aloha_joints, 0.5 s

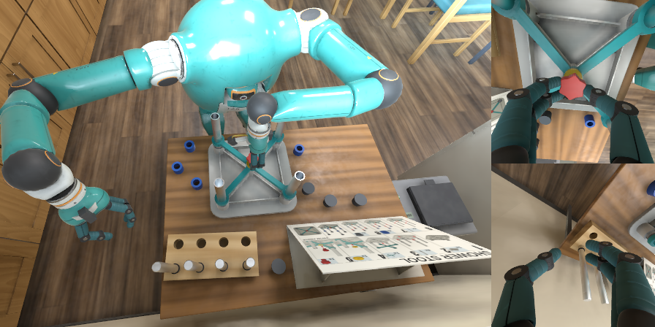R joints 3 92 47 105 97 -89 -92, 460 -476 205, 30 11 -95, -35 94 0, 36, tips 0 -27 145, 12 27 147, -12 27 147. L joints 128 33 -76 111 -82 87 -87, 371 -65 145, 1 -2 -100, -97 23 -1, 28, tips 0 23 145, 12 -24 146, -12 -21 146. Torso joints 312. Base. Camera 669 -243 787, -40 20 -89, 38 92 4
[2.236, 0.583, -1.325, 1.940, -1.439, 1.527, -1.523, 0.22, 0.000, 0.023, 0.145, 0.012, -0.024, 0.146, -0.012, -0.021, 0.146, 0.054, 1.614, 0.828, 1.834, 1.697, -1.545, -1.604, 0.29, 0.000, -0.027, 0.145, 0.012, 0.027, 0.147, -0.012, 0.027, 0.147, 0.312, 0.000, 0.000, 0.000]

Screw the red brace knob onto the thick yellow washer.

[2.189, 0.569, -1.284, 1.915, -1.453, 1.566, -2.616, 0.11, 0.000, 0.001, 0.136, 0.012, -0.005, 0.140, -0.012, -0.008, 0.142, 0.052, 1.613, 0.823, 1.835, 1.696, -1.541, -1.604, 0.29, 0.000, -0.027, 0.145, 0.012, 0.027, 0.146, -0.012, 0.027, 0.147, 0.314, 0.000, 0.000, 0.000]
